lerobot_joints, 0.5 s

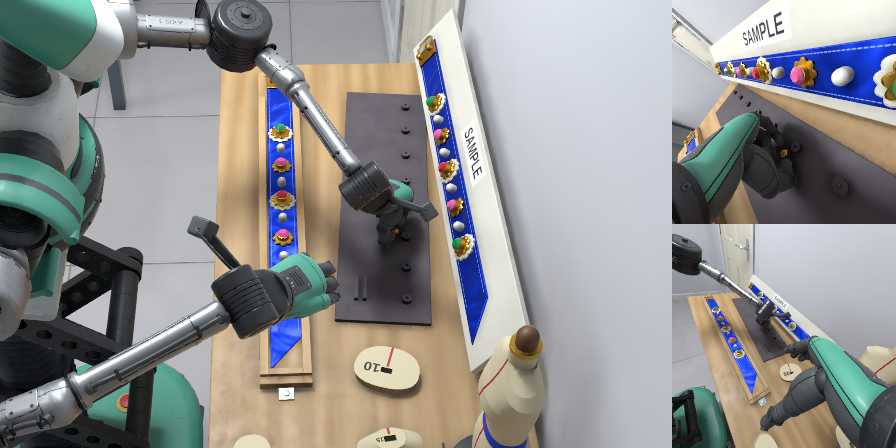R joints 74 97 -53 123 128 -61 -7, 391 -242 276, -21 37 -91, 80 60 6, 96, tips 15 -12 123, 21 106 124, 4 106 125, -13 107 122, -28 104 102. L joints 88 19 -103 74 51 -91 123, 592 124 8, 0 0 -100, -50 -87 0, 11, tips 17 -28 107, 18 -66 108, 6 -44 74, -10 -40 66, -21 -39 60. Torso joints 207. Base. Camera 394 -1116 1305, 6 70 -71, 100 -6 2
{"right_j1.pos": 74.2, "right_j2.pos": 96.7, "right_j3.pos": -53.3, "right_j4.pos": 123.4, "right_j5.pos": 127.8, "right_j6.pos": -60.8, "right_j7.pos": -6.6, "right_grip.pos": 100, "right_thumb_x.pos": 15.0, "right_thumb_y.pos": -12.1, "right_thumb_z.pos": 123.1, "right_index_x.pos": 21.1, "right_index_y.pos": 105.7, "right_index_z.pos": 124.2, "right_middle_x.pos": 4.0, "right_middle_y.pos": 106.3, "right_middle_z.pos": 125.3, "right_ring_x.pos": -12.5, "right_ring_y.pos": 106.7, "right_ring_z.pos": 121.6, "right_little_x.pos": -28.1, "right_little_y.pos": 104.4, "right_little_z.pos": 102.2, "left_j1.pos": 88.4, "left_j2.pos": 18.8, "left_j3.pos": -102.5, "left_j4.pos": 74.5, "left_j5.pos": 51.4, "left_j6.pos": -91.2, "left_j7.pos": 123.1, "left_grip.pos": 12, "left_thumb_x.pos": 17.2, "left_thumb_y.pos": -28.3, "left_thumb_z.pos": 106.7, "left_index_x.pos": 17.6, "left_index_y.pos": -65.7, "left_index_z.pos": 107.9, "left_middle_x.pos": 6.1, "left_middle_y.pos": -43.5, "left_middle_z.pos": 73.9, "left_ring_x.pos": -9.6, "left_ring_y.pos": -40.2, "left_ring_z.pos": 66.4, "left_little_x.pos": -21.2, "left_little_y.pos": -39.1, "left_little_z.pos": 60.1, "t1.pos": 206.9, "forward.pos": 0.0, "left.pos": 0.0, "turn_left.pos": 0.0}

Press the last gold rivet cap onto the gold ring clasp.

{"right_j1.pos": 74.2, "right_j2.pos": 96.7, "right_j3.pos": -53.3, "right_j4.pos": 123.4, "right_j5.pos": 127.9, "right_j6.pos": -60.8, "right_j7.pos": -6.6, "right_grip.pos": 100, "right_thumb_x.pos": 14.9, "right_thumb_y.pos": -12.0, "right_thumb_z.pos": 123.1, "right_index_x.pos": 21.1, "right_index_y.pos": 105.6, "right_index_z.pos": 124.3, "right_middle_x.pos": 3.9, "right_middle_y.pos": 106.3, "right_middle_z.pos": 125.3, "right_ring_x.pos": -12.6, "right_ring_y.pos": 106.7, "right_ring_z.pos": 121.6, "right_little_x.pos": -28.1, "right_little_y.pos": 104.3, "right_little_z.pos": 102.2, "left_j1.pos": 88.3, "left_j2.pos": 18.7, "left_j3.pos": -102.5, "left_j4.pos": 74.5, "left_j5.pos": 51.4, "left_j6.pos": -91.2, "left_j7.pos": 123.1, "left_grip.pos": 4, "left_thumb_x.pos": 17.2, "left_thumb_y.pos": -33.0, "left_thumb_z.pos": 106.5, "left_index_x.pos": 17.6, "left_index_y.pos": -58.4, "left_index_z.pos": 108.1, "left_middle_x.pos": 6.1, "left_middle_y.pos": -43.9, "left_middle_z.pos": 73.7, "left_ring_x.pos": -9.7, "left_ring_y.pos": -40.9, "left_ring_z.pos": 65.9, "left_little_x.pos": -20.7, "left_little_y.pos": -38.8, "left_little_z.pos": 59.7, "t1.pos": 206.8, "forward.pos": 0.1, "left.pos": 0.0, "turn_left.pos": 0.0}
